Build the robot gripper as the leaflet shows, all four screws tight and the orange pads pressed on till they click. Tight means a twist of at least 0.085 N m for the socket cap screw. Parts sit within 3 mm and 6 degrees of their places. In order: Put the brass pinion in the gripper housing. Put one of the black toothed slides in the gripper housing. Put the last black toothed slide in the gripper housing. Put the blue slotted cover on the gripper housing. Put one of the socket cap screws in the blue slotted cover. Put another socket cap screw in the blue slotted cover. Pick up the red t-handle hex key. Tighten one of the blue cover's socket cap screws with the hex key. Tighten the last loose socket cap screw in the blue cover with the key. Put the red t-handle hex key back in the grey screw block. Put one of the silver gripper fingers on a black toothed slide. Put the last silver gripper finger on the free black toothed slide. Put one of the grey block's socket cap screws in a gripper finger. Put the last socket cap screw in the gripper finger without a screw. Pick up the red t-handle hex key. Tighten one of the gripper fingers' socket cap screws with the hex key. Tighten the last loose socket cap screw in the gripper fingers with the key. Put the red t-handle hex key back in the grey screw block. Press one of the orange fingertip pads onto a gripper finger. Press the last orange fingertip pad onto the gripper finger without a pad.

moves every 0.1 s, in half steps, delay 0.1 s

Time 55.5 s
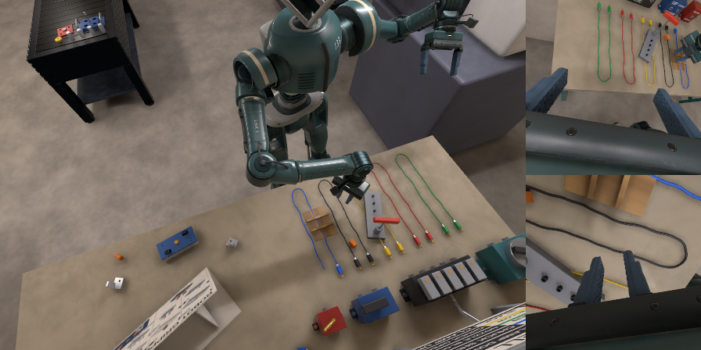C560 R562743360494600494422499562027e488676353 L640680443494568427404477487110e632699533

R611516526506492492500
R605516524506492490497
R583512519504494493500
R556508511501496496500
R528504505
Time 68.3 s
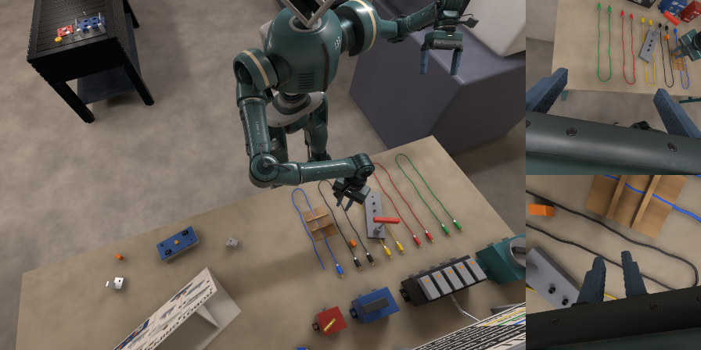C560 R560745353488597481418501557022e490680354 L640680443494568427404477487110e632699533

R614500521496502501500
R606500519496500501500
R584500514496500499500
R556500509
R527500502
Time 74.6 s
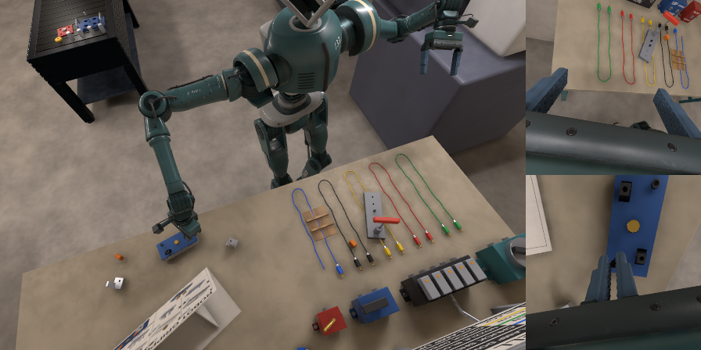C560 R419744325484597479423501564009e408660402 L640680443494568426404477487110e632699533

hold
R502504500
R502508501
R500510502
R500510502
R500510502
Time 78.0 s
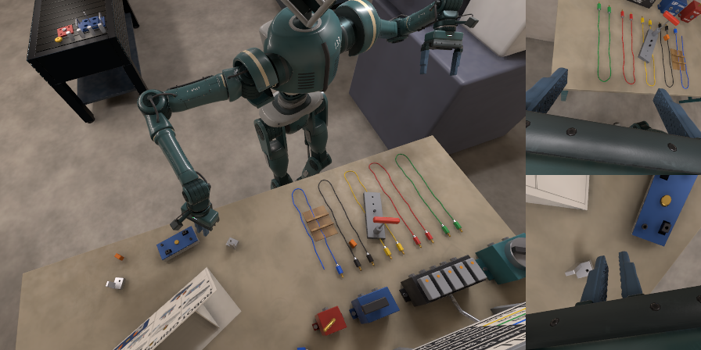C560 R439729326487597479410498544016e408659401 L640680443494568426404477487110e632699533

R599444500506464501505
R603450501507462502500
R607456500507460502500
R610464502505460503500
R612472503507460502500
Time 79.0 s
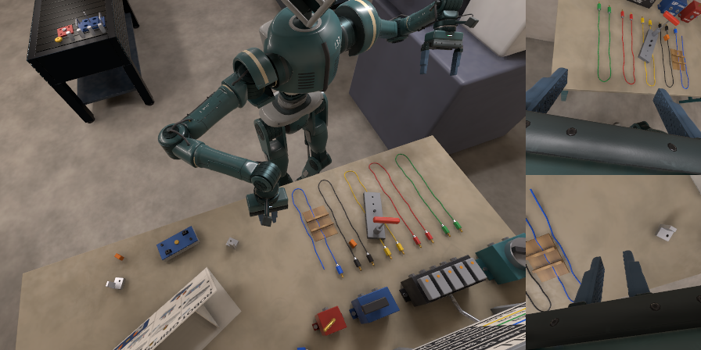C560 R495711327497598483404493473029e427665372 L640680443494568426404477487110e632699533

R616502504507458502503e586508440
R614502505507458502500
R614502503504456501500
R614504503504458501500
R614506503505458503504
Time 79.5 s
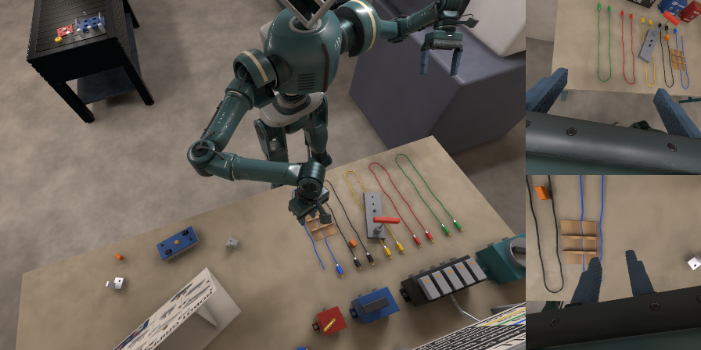C560 R525712328500599488422493438032e450666358 L640680443494568427404477487110e632699533

R614508503505458503500
R614510503504458501500
R614512503506458501500
R612514503505458503500
R612514503505458503500
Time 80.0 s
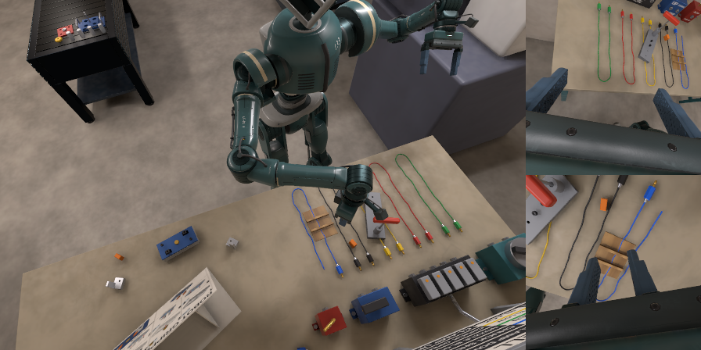C560 R554714329501600494451495413036e478667351 L640680443494568427404477487110e632699533

R610516504504458501504
R606516503504460501500
R597516503504464501497
R577512502502472501500
R551510500500480500500
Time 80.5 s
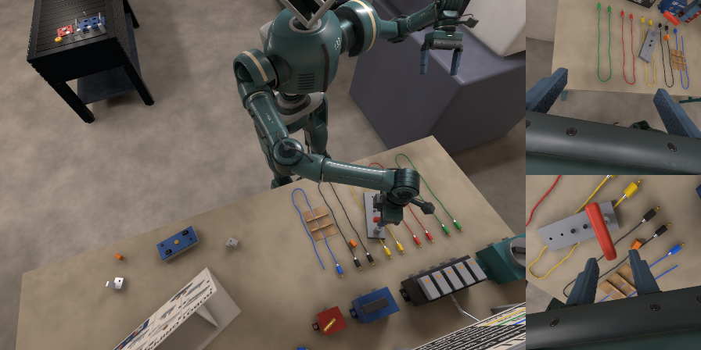C560 R581718331500600499484499401037e508667356 L640680443494568427404477486110e632699533

R524504498
hold
R500500498500500500500
hold
hold
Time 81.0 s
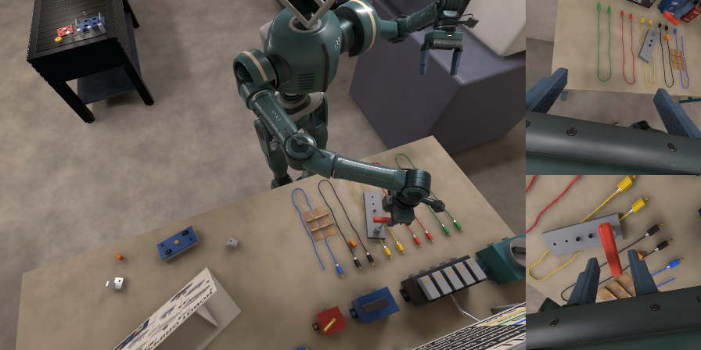C560 R586719331500600499490499400037e516667360 L640680443494568426404477487110e632699533

hold
hold
R502522500
R502542500
R500554502
R500548500
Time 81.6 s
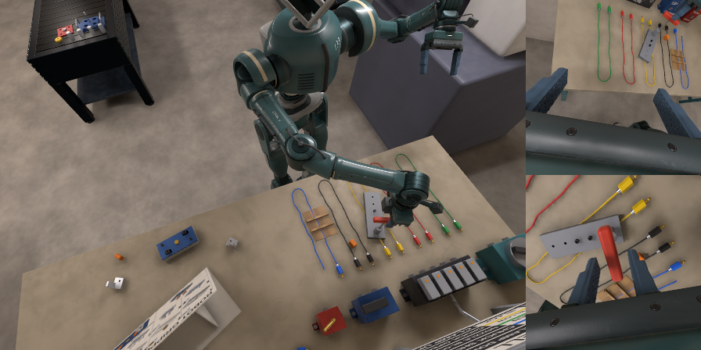C560 R586723331500600499490499400037e517669361 L640680443494568426404477487110e632699533

R500542500
R500534500
R500530500
R500528500500498500500
R500516500
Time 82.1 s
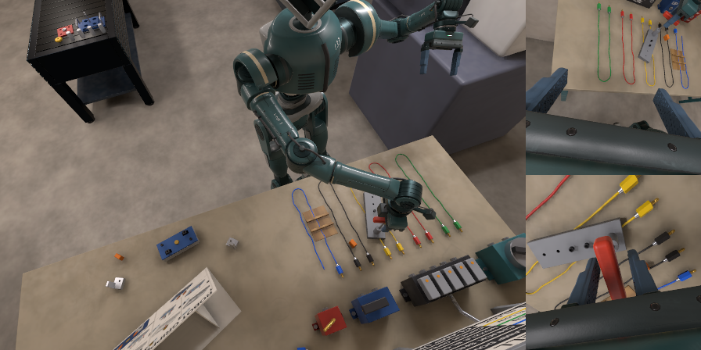C560 R586734331500600499490500400037e517674361 L640680443494568426404477487110e632699533

hold
hold
R500500500500500500463
hold
hold
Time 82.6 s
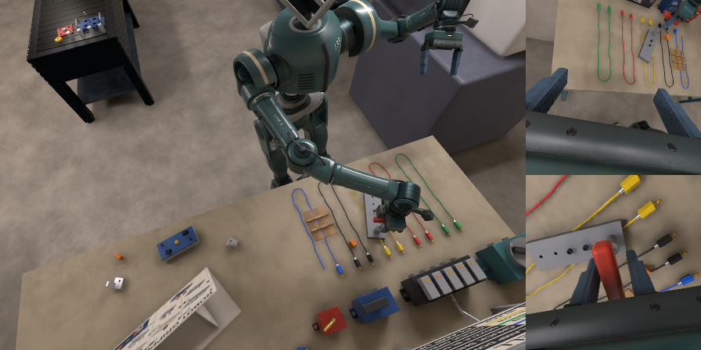C560 R586736331500600499491499400029e518675362 L640680443494568426404477487110e632699533

hold
hold
hold
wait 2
R500476500
R498448499
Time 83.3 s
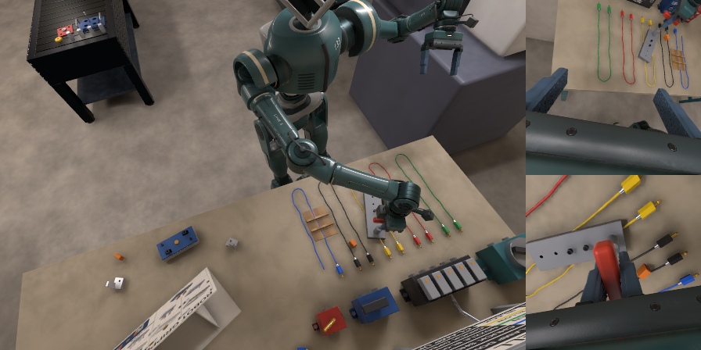C560 R587736331500600500491500400016e518675362 L640680443494568426404477487110e632699533

R489426499
R473422500500496500500
R435446497500490500500
R403478499500484500500
R382502498500482502500
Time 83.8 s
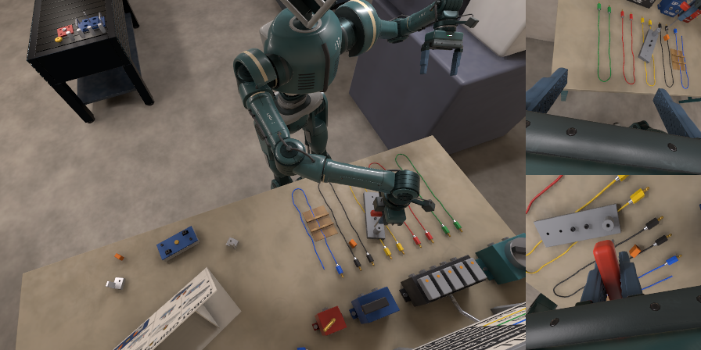C560 R578720331501600499496499400016e509668357 L640680443494567426404477487110e632699533

R380506499502480501500
R380506499502480501500
R383506500500480500500
R383508500500480500500
R380508499502480501500
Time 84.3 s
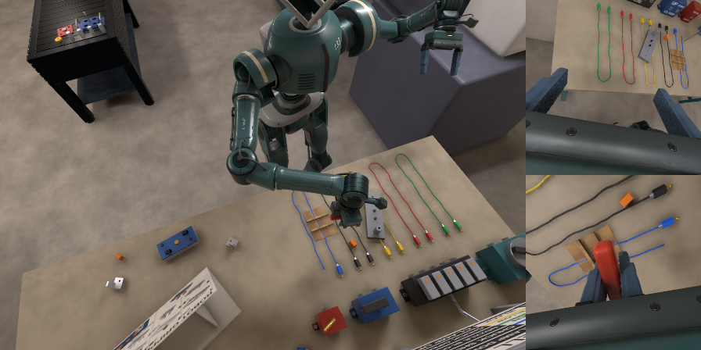C560 R547721330501600498513498401016e477669352 L640680443494567426404477487110e632699533

R380508499502480501500
R380506499500480502500
R380506499500480500500
R380506499500480500500
R382508498500482502500e408484552
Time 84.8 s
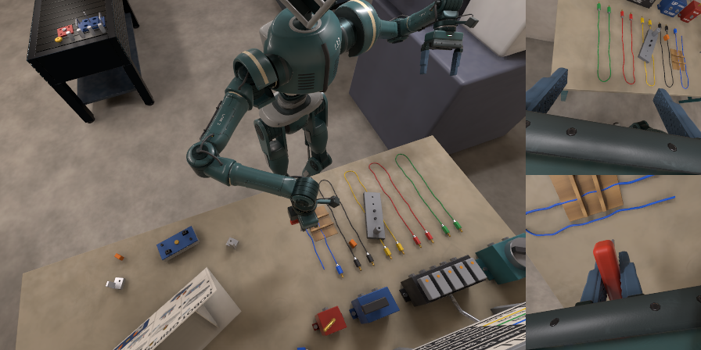C560 R516723329501600499531498405016e448669359 L640680443494567426404477487110e632699533

R382506498500482502500
R382504498500480502500
R382506498500480500500
R380506499500480500500
R380506499500480500500
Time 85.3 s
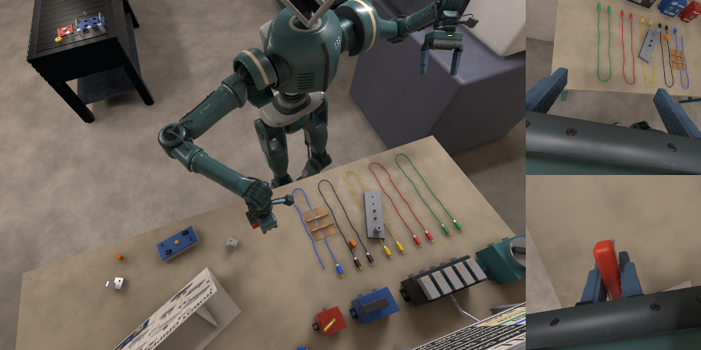C560 R488724328501600499546498411016e426666373 L640680443494568426404477487110e632699533

R380504499500480502500
R380506499500480502500
R382506498500482502500
R382506498500482500500
R382506498500480500500
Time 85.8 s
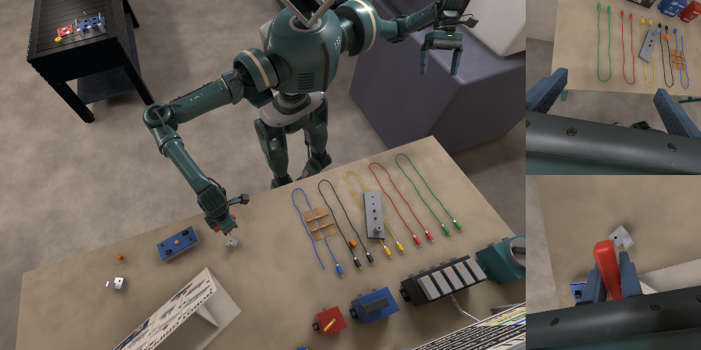C560 R454726328501600499562499421016e414661390 L640680443494568426404477487110e632699533

R382504498500480500500e479492542
R386504499500480502500e485498532
R395504499500482502500
R415504498500486502500
R442504500500490500500
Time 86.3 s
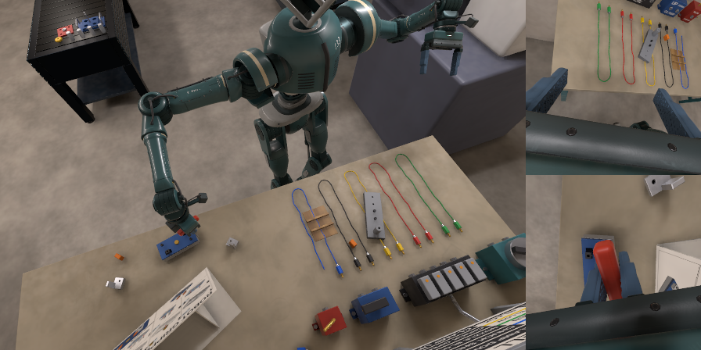C560 R425727327501600500574499433016e409659400 L640680443494568426404477487110e632699533

R471502501
hold
hold
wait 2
R500500498
R501504496
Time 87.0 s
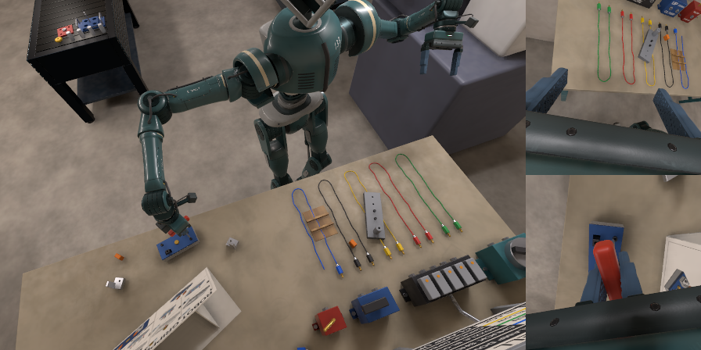C560 R420727327501600499576499435016e408659401 L640680443494568426404477487110e632699533

R501506496
R501508496
R501508496498500500500
R501510498
R500510498
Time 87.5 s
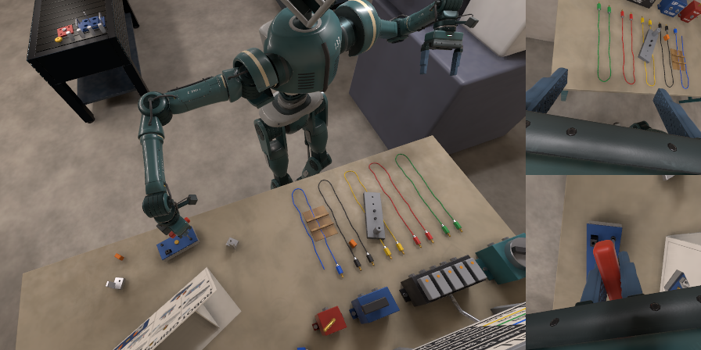C560 R420729326501600499576498435016e409659399 L640680443494568426404477487110e632699533

R500510500
R500500500
hold
hold
hold
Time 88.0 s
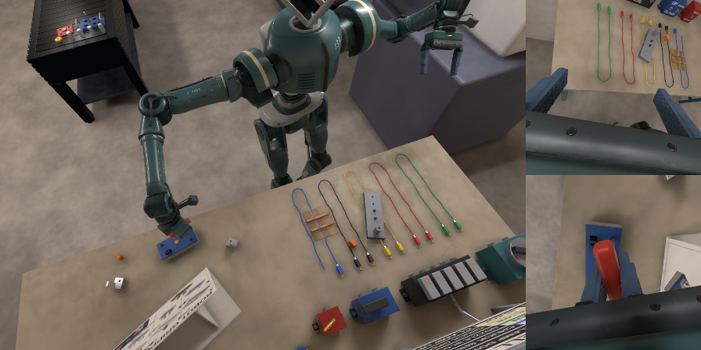C560 R420730326501600499576498435016e409659399 L640680443494568427404477487110e632699533

hold
hold
R502502500500500502500
R502504501
hold
R498502500
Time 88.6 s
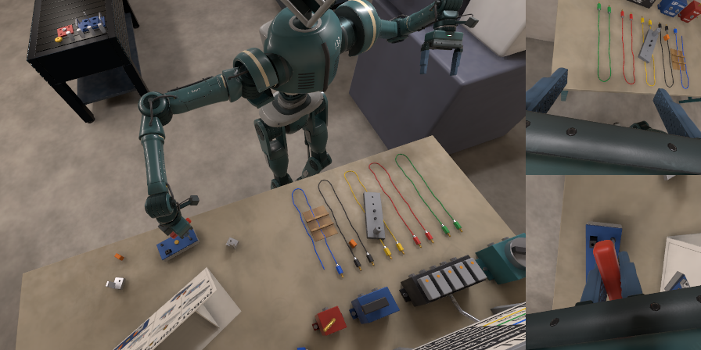C560 R420730326500600499576499435016e409659399 L640680443494568426404477487110e632699533

R496500499
R495500497
R497500497
R499500496
R500500498
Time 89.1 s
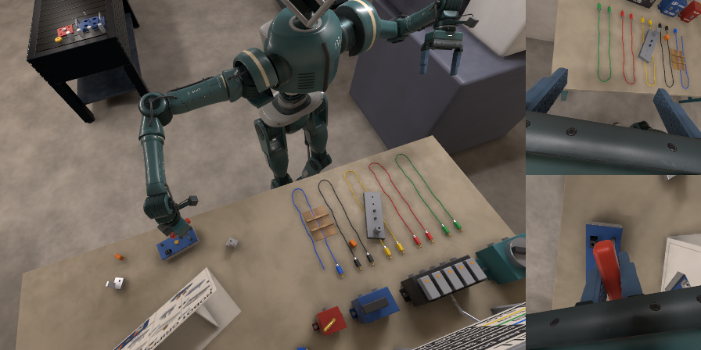C560 R420730326501600500576499435016e409659399 L640680443494568426404477487110e632699533

R500500500
hold
hold
R500500498500532500500
R500500498500562500500
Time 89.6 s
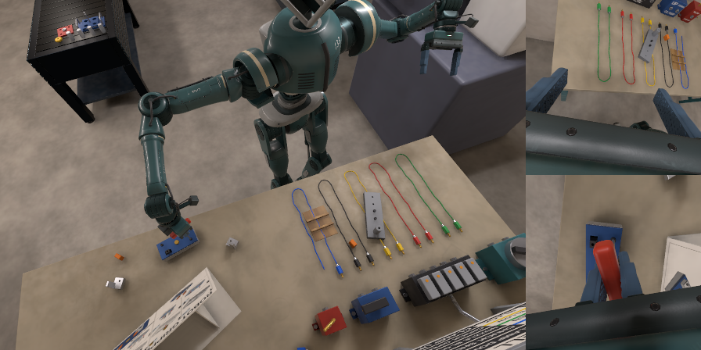C560 R420730326501600499575499434016e409659399 L640680443494568426404477487110e632699533

R500500498500576500500
R500500498500576500500
R500500498500578500500
R500500498498578500500
R500502498498578500500e499504502
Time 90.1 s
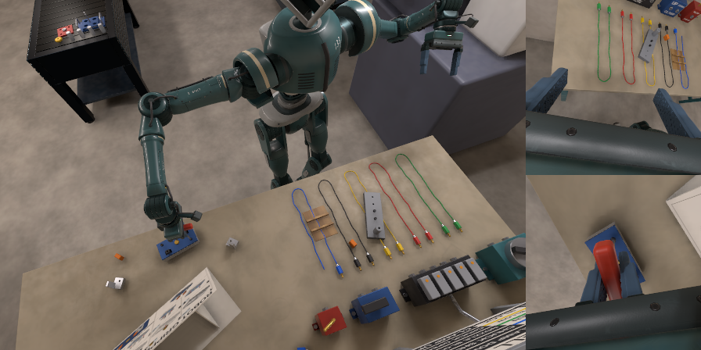C560 R420731326501600500517500401016e409658398 L640680443494568426404477487110e632699533

R500502498498578500500
R499502496500576500500
R499502496500576500500
R500504498498578500500
R500504498498572500500
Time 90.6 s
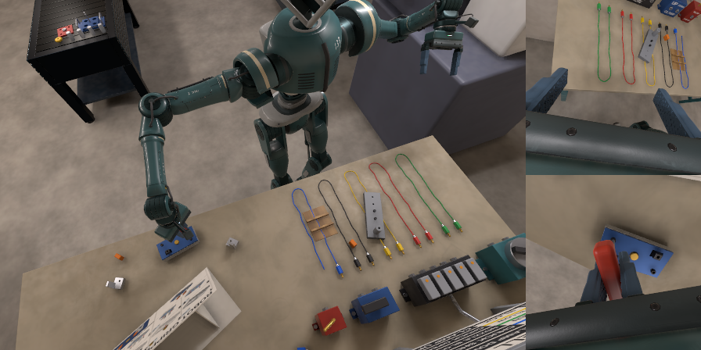C560 R420731325500600501449501414016e410659398 L640680443494568426404477487110e632699533

R498504499498546500500
hold
R500502498498504500500
hold
hold
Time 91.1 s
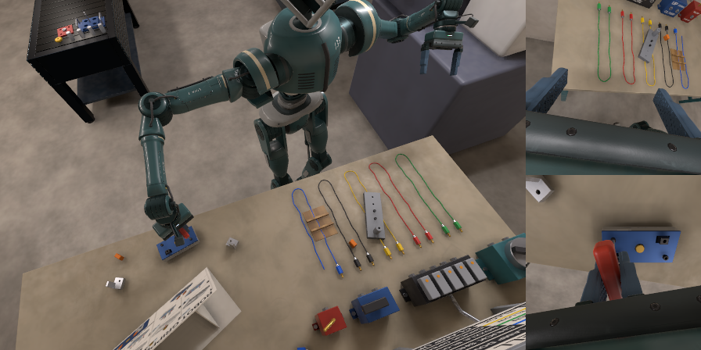C560 R420731325500600500427500432016e410658398 L640680443494568426404477487110e632699533

R500502498498520500500
R498500499498542500500e498506500
R498500499498554499500
R498498499498558499500
R498498500500574500500
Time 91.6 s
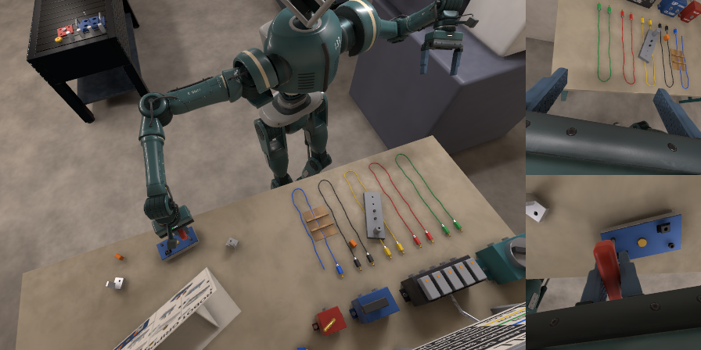C560 R420731325501600500410501456016e409659398 L640680443494568426404477487110e632699533

R500498500500594502500
R500498500500606500500
R498498500500608500500e499502502
R498498500500608500500
R498498500500608500500
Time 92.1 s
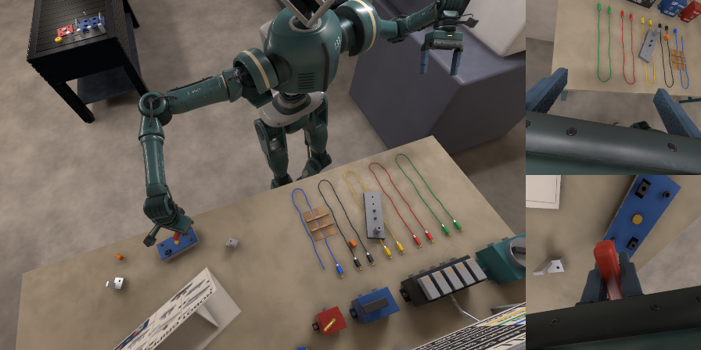C560 R419731325501600500408501540016e409658398 L640680443494568426404477487110e632699533

R498498500500608500500
R498498500500608500500
R500498500500606502500e499502504
R500498500500608502500
R500498502500608500500
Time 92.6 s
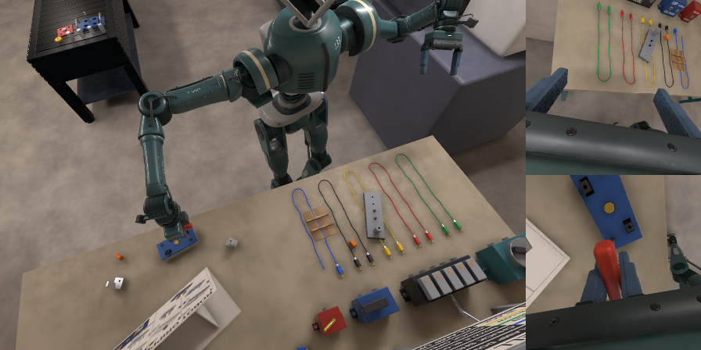C560 R419731325501600500481500598016e409658398 L640680443494568427404477487110e632699533

R499500502498608500500
R500500502500608500500
R500500500500608500500e500504498
R500500500502608500500
R500500500500600500500
